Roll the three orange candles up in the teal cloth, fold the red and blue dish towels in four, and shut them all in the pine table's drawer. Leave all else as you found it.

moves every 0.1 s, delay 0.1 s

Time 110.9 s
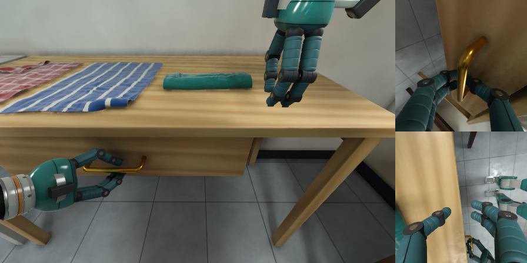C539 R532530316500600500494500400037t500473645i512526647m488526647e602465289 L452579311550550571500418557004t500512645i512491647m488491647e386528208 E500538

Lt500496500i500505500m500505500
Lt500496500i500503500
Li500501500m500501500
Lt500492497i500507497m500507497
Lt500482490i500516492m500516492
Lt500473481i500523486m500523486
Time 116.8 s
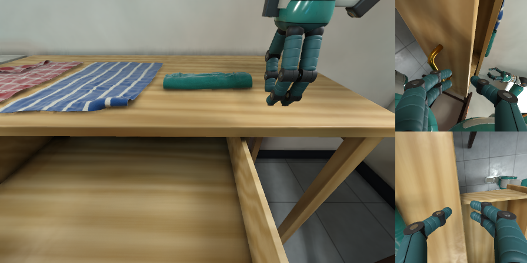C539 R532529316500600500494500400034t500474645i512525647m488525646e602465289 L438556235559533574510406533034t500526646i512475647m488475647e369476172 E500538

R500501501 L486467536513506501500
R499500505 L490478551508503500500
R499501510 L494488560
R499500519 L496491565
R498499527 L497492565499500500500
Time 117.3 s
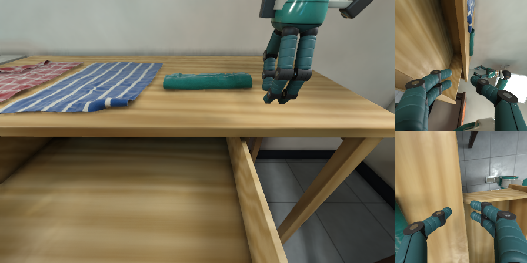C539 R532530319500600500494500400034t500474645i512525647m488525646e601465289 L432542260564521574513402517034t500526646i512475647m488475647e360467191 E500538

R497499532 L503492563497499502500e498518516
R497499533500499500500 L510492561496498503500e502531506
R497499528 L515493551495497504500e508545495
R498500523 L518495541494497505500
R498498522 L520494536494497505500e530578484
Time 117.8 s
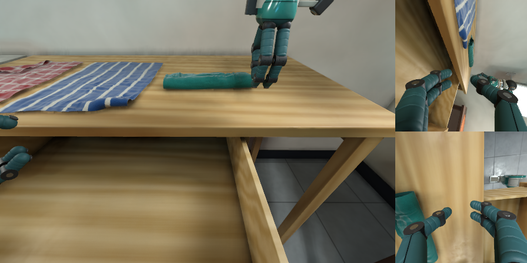C539 R531529335500600499495499400034t500474645i512525647m488525646e594466293 L436538292561529574517404523034t500526646i512475647m488475647e360481198 E500538

R498500525 L522495542493497505500e539587505
R497500530 L525494551491496506500e541580536
R497500533 L528494556490495507500e537562563
R497500534 L529495556489494508500
R498500532 L527494552486493508500
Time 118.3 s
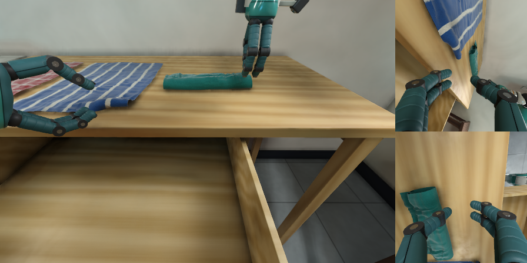C539 R529529352500600499495499400034t500474645i512525647m488525646e581466298 L452536321551548572525412541034t500526646i512475647m488475647e382525218 E500538

R498499530501499500500 L524493547482492508500e524502590
R498500524 L520494542478490508500e523487590
R498500517 L515494537475488509500e531480585
R499500509 L514493534473487509500e539475579
L515493533473487509500e544469573
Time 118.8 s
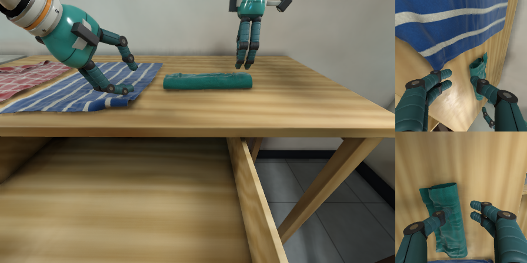C539 R528528363500600499496499400034t500474645i512525647m488525646e571467301 L461533341531577556526437573034t500526646i512475647m488475647e395523256 E500538

L515494532474488509500e544463565
L515494531475489509500e540452558
L513494528477490508500e535447548
L510495525481490506500e534451536
L508497523483491505500e539459528
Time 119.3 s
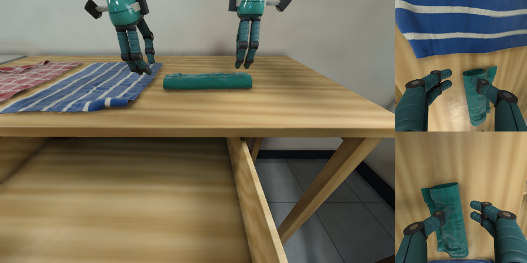C539 R528528363500600500496500400034t500474645i512525647m488525646e570466301 L468531357508598518514480597034t500526646i512475647m488475647e416500289 E500538

L507498519486493505500
L506499514489495504500
L504499509494496502500
L501500504498498501500
R500500500
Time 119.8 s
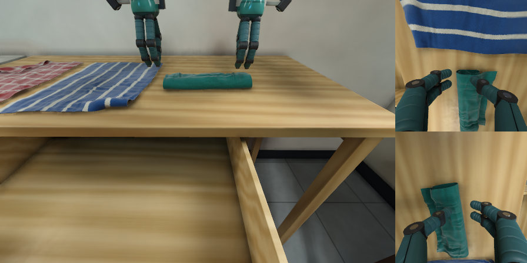C539 R528528363500600500496500400034t500474645i512525647m488525646e570467301 L471530364500600498504502600034t500526646i512475647m488475647e436483299 E500538

hold
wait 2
B500502500
B500505500
B501508500
B501510500
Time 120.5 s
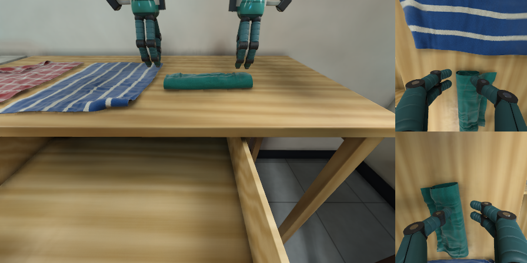C539 R528528363500600500496500400034t500474645i512525647m488525646e570467301 L471530364500600499504501600034t500526646i512475647m488475647e436483299 E500538

B502511500
B502513500
B502516500
B502518500
B502520500
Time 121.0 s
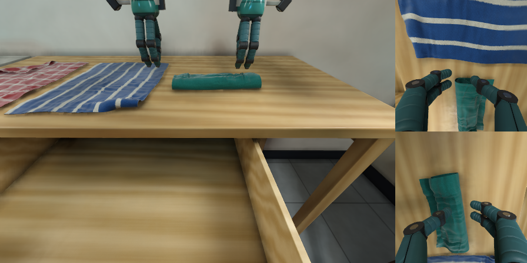C539 R528528363500600500496500400034t500474645i512525647m488525646e570466301 L471530364500600499504501600034t500526646i512475647m488475647e436483299 E500538

B503521499
B503523499
B503525500
B503527500
B504529500
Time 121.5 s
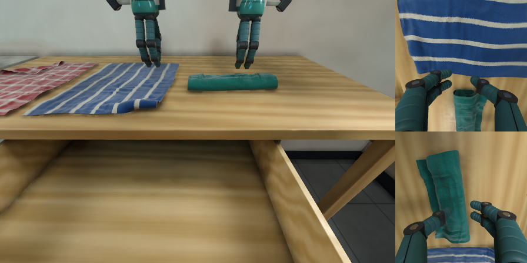C539 R528528363500600500496500400034t500474645i512525647m488525646e568466301 L471530364500600499504501600034t500526646i512475647m488475647e434483300 E500538

B504531499
B504532499
B504533499
B504534500
B504535500
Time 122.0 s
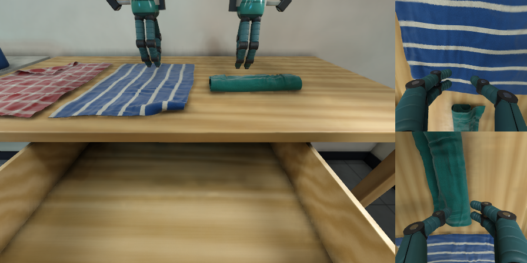C539 R528528363500600500496500400034t500474645i512525647m488525646e570466301 L471530364500600499504501600034t500526646i512475647m488475647e436483299 E500538

B505536500
B505538499
B505538499
B505539500
B505539500
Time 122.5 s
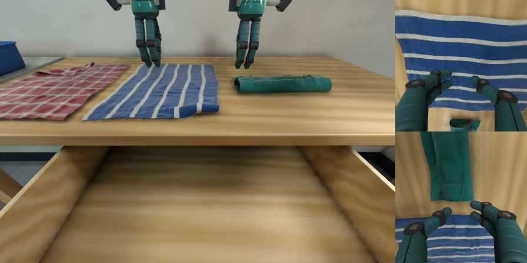C539 R529528363500600500496500400034t500474645i512525647m488525646e570466301 L471530364500600499504501600034t500526646i512475647m488475647e436483299 E500538

B505540499
B505540499
B505541500
B505541500
B505540499
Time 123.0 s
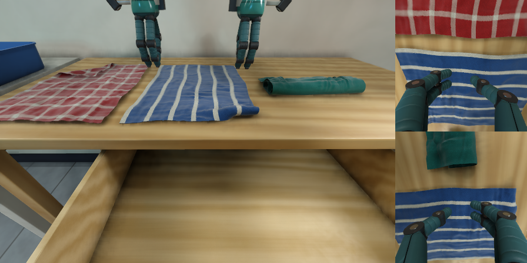C539 R528528363500600500496500400034t500474645i512525647m488525646e570467301 L471530364500600499504501600034t500526646i512475647m488475647e436483299 E500538

B505540499
B505540499
B505540500
B505539500
B505538500
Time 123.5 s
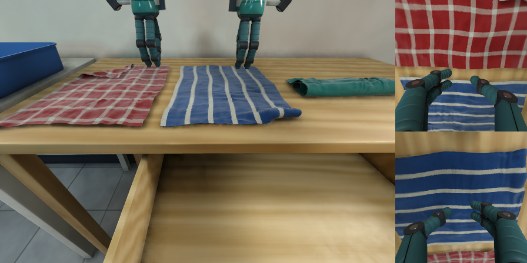C539 R528528363500600500496500400034t500474645i512525647m488525646e568467301 L471530364500600499504501600034t500526646i512475647m488475647e434483300 E500538

B505537499
B505537499
B504536499
B504535500
B504533500
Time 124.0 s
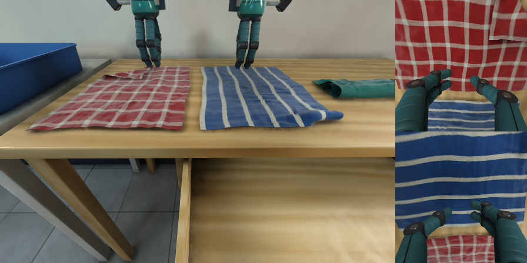C539 R529528363500600500496500400034t500474645i512525647m488525646e568467301 L471530364500600499504501600034t500526646i512475647m488475647e434483300 E500538

B504532500
B504530499
B504529499
B503527500
B503526500
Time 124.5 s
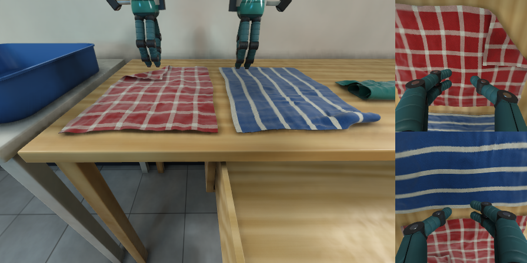C539 R529528363500600500496500400034t500474645i512525647m488525646e570467301 L471530364500600499504501600034t500526646i512475647m488475647e436483299 E500538

B503524500
B503522499
B503520500
B502518500
B502516500
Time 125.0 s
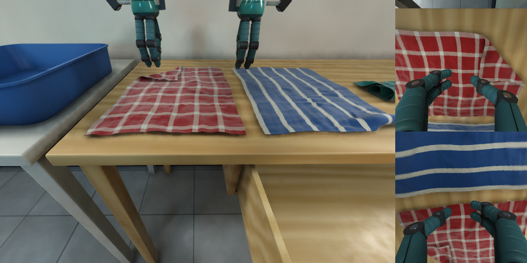C539 R529528363500600500496500400034t500474645i512525647m488525646e569466301 L471530364500600499504501600034t500526646i512475647m488475647e435483299 E500538

B502514499
B501512500
B501510500
B501507500
B501505500
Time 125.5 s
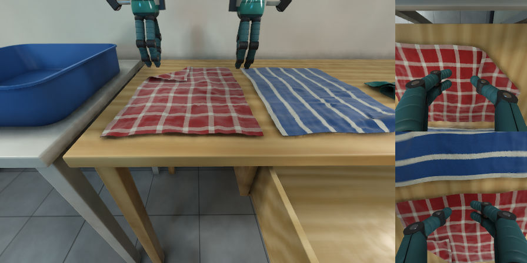C539 R529528363500600500496500400034t500474645i512525647m488525646e570467301 L471530364500600499504501600034t500526646i512475647m488475647e436483300 E500538

hold
hold
hold
R498508499500499500500 L499508498500499500500
R495518499500498500500 L498518497500498500500
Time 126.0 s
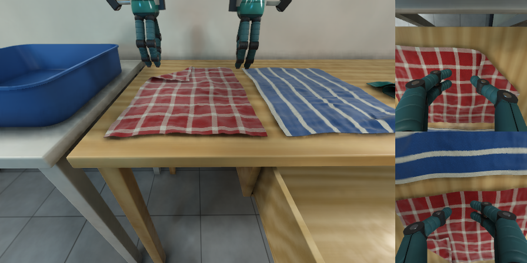C539 R528528363500600500496500400034t500474645i512525647m488525646e570467301 L471530364500600499504501600034t500526646i512475647m488475647e435484299 E500538

R492528498500497500500 L496529496500497500500
R492531498500496500500 L497532496501496500500
R495528498 L498529496
R498521499 L499522498
R499514500 L500514500
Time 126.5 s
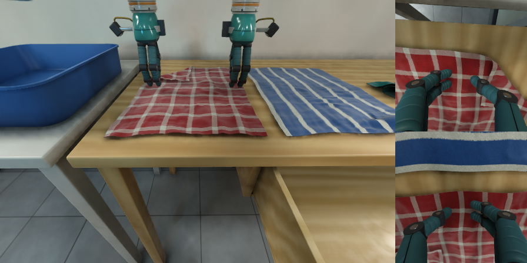C539 R525542362500600500501500400034t500474645i512525647m488525646e566473301 L470544362500600500499500600034t500526646i512475647m488475647e433491297 E500538

R500509500 L500509500
hold
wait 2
Rt500501501i500499501m500499501 Lt500498500i500501500m500501500
Rt500504500i500496500m500496500 Lt500495500i500504500m500505500
R500503500 Lt500495500
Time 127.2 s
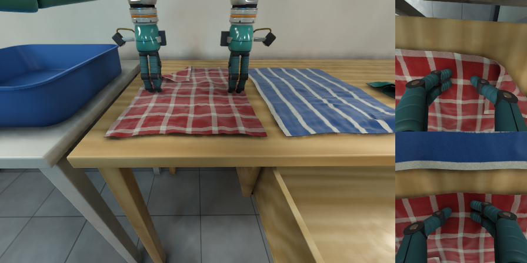C539 R525545362500600500501500400033t500474646i512524646m488524646e565476300 L470548362500600500499500600032t500525646i512475646m488476647e434492296 E500538

Rt500505500i500495500m500495500 L500503501t500495500i500504500m500505500
Rt500505500m500496500 Lt500495500i500504500m500505500
Ri500496500m500496500 L499503500t500495500i500504500m500505500
Rt500505500i500496500m500496500 Lt500495500i500504500m500505500
Rt500505500m500496500 Lt500495500i500504500m500505500
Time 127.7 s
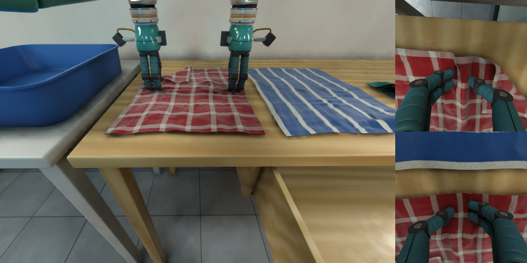C539 R525545362500600500501500400022t500480645i512519646m488519646e565476301 L470548362500600500500500600020t500518646i512481646m488482646e434492297 E500538

R500503500t500505500i500496501m500496501 Lt500495500i500504500m500505500
Rt500505500m500496501 Lt500495500i500504500m500505500
Rt500506500i500496500m500495500 Lt500495500i500504500m500505500
Rt500506500i500494500m500494500 Lt500495500i500504500m500505500
R500503500t500504500m500493500 Lt500495500m500505500
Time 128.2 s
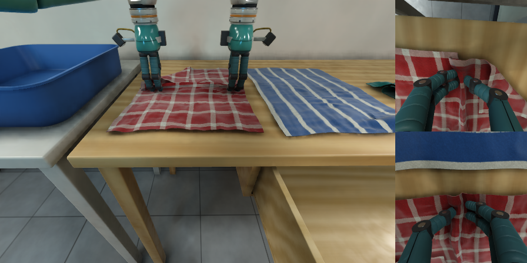C539 R525545363500600500501500400014t500485646i512515647m488516647e565475301 L470548362500600500500500600006t500511645i512487646m488489646e434492297 E500538

Rt500501499i500494500m500498499 L499504500t500496500i500504500m500505500
Ri500494500 Lt500495500m500505500
Rt500500499i500494500 L499504500t500500499i500504501m500506500
Ri500494500 L499504500t500500499i500504500m500501499
Ri500494500 L499503500i500505500
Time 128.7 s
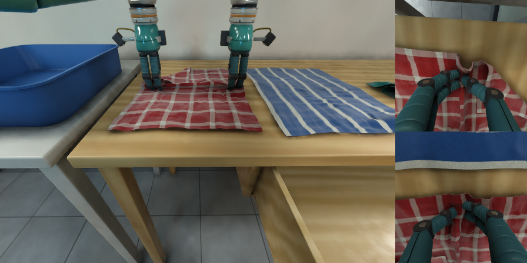C539 R525545362500600500501500400007t500486645i512506647m488514647e565475301 L470547362500600500500500600000t500509646i512492647m488493647e434492297 E500538

Ri500495500 Lt500499500i500505500
Rt500504499i500498499m500497499 L499503501i500505500
Rt500509497i500495497m500493498 Li500501500
Rt500514494i500491495m500489496 Lt500494497i500504497m500505498
R500503500 Lt500489495i500508496m500509497
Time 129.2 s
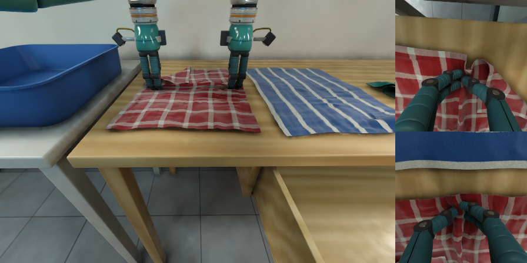C539 R525545363500600500501500400000t500489644i512503646m488509645e565475301 L470547362500600500499500600000t500509646i512495647m488492646e434492297 E500538

Lt500487493i500511495m500511495
R501504500 Lt500487494i500510496m500509496
L500503500
L500504500
R500503500
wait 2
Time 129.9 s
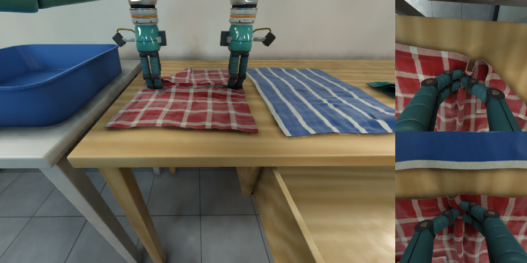C539 R525545363500600500501500400000t500490644i512503646m488506644e565476301 L470548362500600500499500600000t500507645i512495646m488495646e434492297 E500538

R500500500 L500500500
R499494499 L501494500
R498482499t500510496 L501482499
R498469498 L502469497500499500500
R499459495 L502459495
R499453494i500490496 L501453494
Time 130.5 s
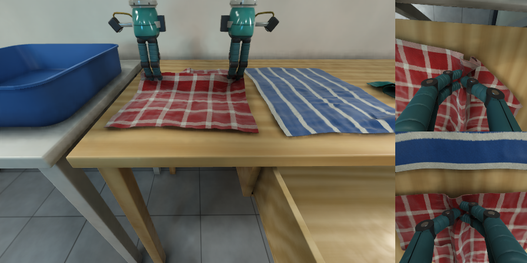C539 R524533361500600500501500400000t500491644i512503646m488504643e568469301 L471535361500600500498500600000t500507645i512495646m488495646e432488298 E500538

R500450494 L500449493e491474506
R500449493t500510496 L500448492e489466507
R500448493500499500500i500489495 L500448492499501500500e488459506
R501449493 L501450492e490457504
R501451493m500497499 L501451492e492456502
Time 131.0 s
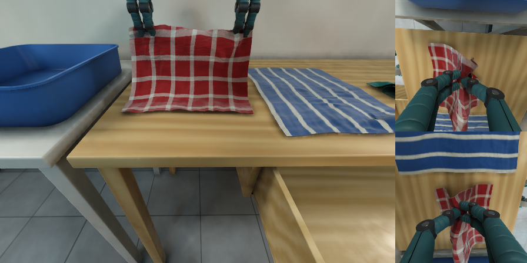C539 R524508358500600501501501400000t500492644i512504647m488504643e572457300 L471510357500600500499500600000t500507645i512495646m488495646e427474300 E500538

R500455492t500510495 L500455492e493459500
R499471490 L500470490500500500500e492473498
R500489489i500488495 L500488488e489488497
R500507485502500500500 L500508485502500500500e480498495
R501521481504500500500 L500521481504500500500e474502493
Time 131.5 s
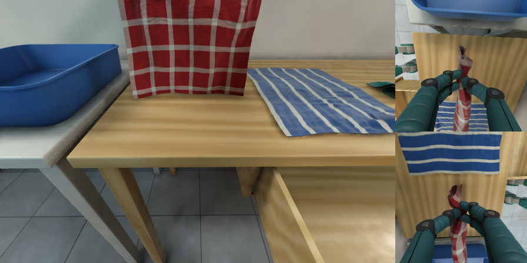C539 R524493351500600502501502400000t500492644i512504647m488503643e577449298 L471496351500600502499498600000t500507645i512495646m488495646e419457299 E500538

R501526476504500500500 L500527476504500500500e473508492
R500528472504500500500 L501528472504500500500
R500530469505500500500 L500530470504500500500
R500528468505500501500 L500528469505500500500
R501529466504500501500 L500530467505500500500
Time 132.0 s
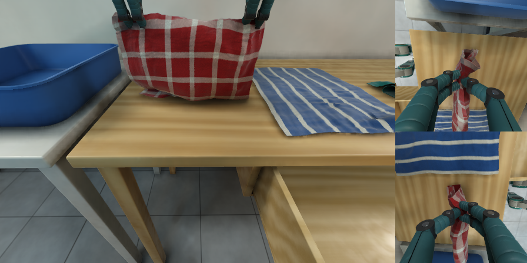C539 R524508337500599511501511401000t500492644i512503647m488503643e590455295 L471510336499599511499489599000t500507645i512495646m488495646e406464295 E500538

R501530466504500500500 L500530467504500500500
R500530466504500500500 L501530467504500500500
R500529467504500500500 L501530468505500500500
R501529467504500500500 L500530467504500500500
R500529467504500501500 L500529467504500500500
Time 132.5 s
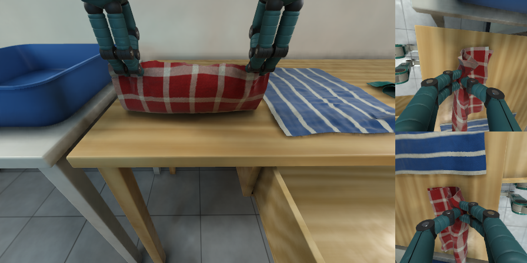C539 R525524319500598520501520402000t500492644i512503647m488503643e598463291 L471527318500598520499480598000t500507645i512495646m488495646e398473290 E500538

R500528468504500501500 L500528470504500500500
R501526471503500500500e502514498 L500527472503500500500
R500523477502500500500e500512499 L500524477502500500500
R500519483501500500500 L500519483
R500513489 L500513490
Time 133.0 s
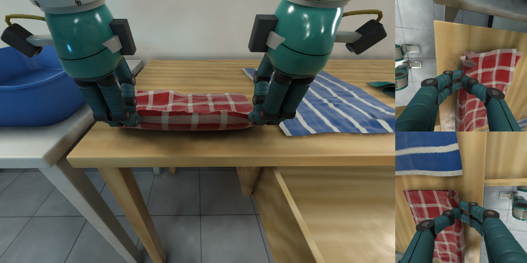C539 R525537306500597525501525403000t500492644i512503647m488503643e599469290 L471539306500597525499475597000t500507645i512495646m488495646e396480287 E500538

R500508494 L501508494
R500504497 L500504497
R500501499500500500500
R500500500
hold
Ri500489495m500498500 Lt500489495
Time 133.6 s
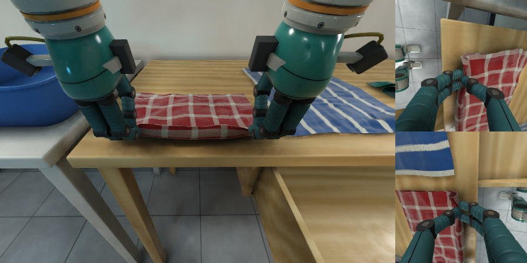C539 R525540304500597526501526403000t500492644i512503647m488503643e599472290 L471542303500597525499475597000t500507645i512495646m488495646e396483286 E500538

R500500500499500500500t500503497i500497497m500505501 L500500500499500500500t500497497i500502498m500501498
R500499500497500500500t500489501i500513500m500517503 L500499500497500500500t500512500i500487500m500487501
R500499500497500500500t500480501i500523500m500524503 Lt500522501i500477500m500478501
R500500500498500500500t500479502i500525501m500521502 L500500500498500500500t500522502i500477501m500479502
R500500500498500500500i500516500 L500500500498500500500m500486500
R500499500496500500500t500495500 L501499500497500500500i500494500m500494500
